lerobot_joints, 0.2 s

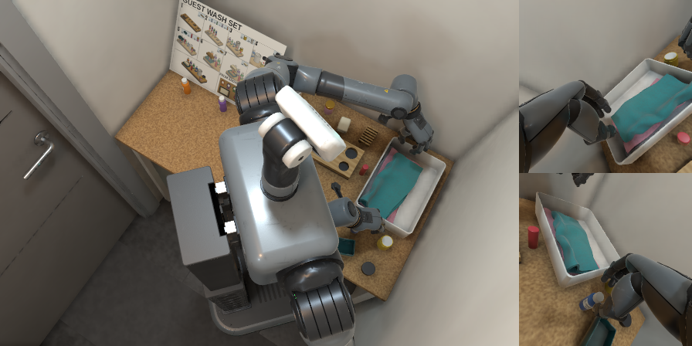R joints 7 24 -76 104 -25 -84 94, 348 4 96, 0 0 -100, 98 -20 0, 43, tips 17 17 124, 26 77 125, 6 77 124, -15 77 121. L joints 17 43 -30 100 61 -57 -26, 552 191 169, -1 1 -100, -58 82 1, 24, tips 17 -26 123, 25 -67 125, 6 -68 124, -14 -67 121. Torso joints 855. Base. Camera -51 -244 1408, 9 35 -93, 97 -25 0
{"right_j1.pos": 7.0, "right_j2.pos": 23.6, "right_j3.pos": -76.1, "right_j4.pos": 104.3, "right_j5.pos": -25.1, "right_j6.pos": -83.8, "right_j7.pos": 93.6, "right_grip.pos": 45, "right_thumb_x.pos": 17.0, "right_thumb_y.pos": 16.7, "right_thumb_z.pos": 123.6, "right_index_x.pos": 26.3, "right_index_y.pos": 76.7, "right_index_z.pos": 124.7, "right_middle_x.pos": 5.6, "right_middle_y.pos": 76.7, "right_middle_z.pos": 124.2, "right_ring_x.pos": -15.3, "right_ring_y.pos": 77.1, "right_ring_z.pos": 121.3, "left_j1.pos": 16.7, "left_j2.pos": 43.3, "left_j3.pos": -30.2, "left_j4.pos": 99.6, "left_j5.pos": 60.6, "left_j6.pos": -57.4, "left_j7.pos": -25.6, "left_grip.pos": 25, "left_thumb_x.pos": 16.6, "left_thumb_y.pos": -26.5, "left_thumb_z.pos": 123.3, "left_index_x.pos": 25.4, "left_index_y.pos": -67.2, "left_index_z.pos": 124.6, "left_middle_x.pos": 5.6, "left_middle_y.pos": -67.5, "left_middle_z.pos": 124.4, "left_ring_x.pos": -14.4, "left_ring_y.pos": -67.1, "left_ring_z.pos": 121.3, "t1.pos": 854.5, "forward.pos": 0.0, "left.pos": 0.0, "turn_left.pos": 0.0}

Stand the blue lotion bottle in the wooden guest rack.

{"right_j1.pos": 6.7, "right_j2.pos": 23.1, "right_j3.pos": -76.5, "right_j4.pos": 101.1, "right_j5.pos": -25.8, "right_j6.pos": -81.3, "right_j7.pos": 95.1, "right_grip.pos": 46, "right_thumb_x.pos": 17.2, "right_thumb_y.pos": 16.9, "right_thumb_z.pos": 123.6, "right_index_x.pos": 26.6, "right_index_y.pos": 76.6, "right_index_z.pos": 124.7, "right_middle_x.pos": 5.6, "right_middle_y.pos": 76.8, "right_middle_z.pos": 124.1, "right_ring_x.pos": -15.7, "right_ring_y.pos": 77.1, "right_ring_z.pos": 121.3, "left_j1.pos": 16.7, "left_j2.pos": 43.3, "left_j3.pos": -30.2, "left_j4.pos": 99.6, "left_j5.pos": 60.7, "left_j6.pos": -57.4, "left_j7.pos": -25.6, "left_grip.pos": 25, "left_thumb_x.pos": 16.3, "left_thumb_y.pos": -25.8, "left_thumb_z.pos": 123.1, "left_index_x.pos": 25.2, "left_index_y.pos": -67.2, "left_index_z.pos": 124.6, "left_middle_x.pos": 5.6, "left_middle_y.pos": -68.2, "left_middle_z.pos": 124.6, "left_ring_x.pos": -14.7, "left_ring_y.pos": -67.1, "left_ring_z.pos": 121.3, "t1.pos": 854.5, "forward.pos": 0.2, "left.pos": 0.0, "turn_left.pos": 0.0}
